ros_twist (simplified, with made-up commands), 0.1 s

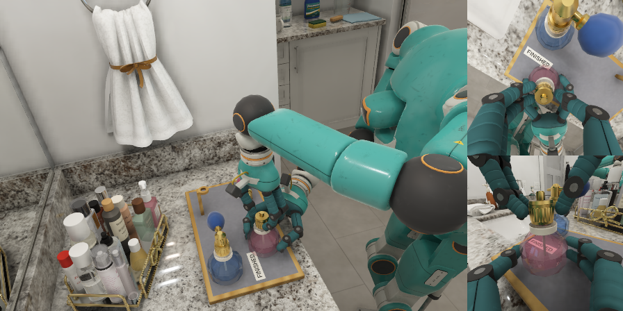R 430 317 41, 45 88 -16, 89 -45 0, 66, tips 0 -44 146, 12 39 146, -12 40 146. L 433 322 109, 1 0 -100, 81 -58 0, 29, tips 0 23 146, 12 -23 147, -12 -22 147. Base. Camera 352 873 633, 18 -81 -55, -98 -15 -10

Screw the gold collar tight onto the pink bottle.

right_twist: {linear: {x: 0.000, y: 0.000, z: 0.000}, angular: {x: 0.00, y: 0.00, z: 0.00}}
right_gripper: {position: 0.051}
right_thumb: {thumb_x: 0.000, thumb_y: 0.000, thumb_z: 0.000}
right_index: {index_x: 0.000, index_y: 0.000, index_z: 0.000}
right_middle: {middle_x: 0.000, middle_y: 0.000, middle_z: 0.000}
left_twist: {linear: {x: 0.005, y: 0.002, z: -0.001}, angular: {x: 0.03, y: 0.02, z: 2.12}}
left_gripper: {position: 0.028}
left_thumb: {thumb_x: 0.000, thumb_y: 0.000, thumb_z: 0.000}
left_index: {index_x: 0.000, index_y: 0.000, index_z: 0.000}
left_middle: {middle_x: 0.000, middle_y: 0.000, middle_z: 0.000}
cmd_vel: {linear: {x: 0.000, y: 0.000}, angular: {z: 0.00}}
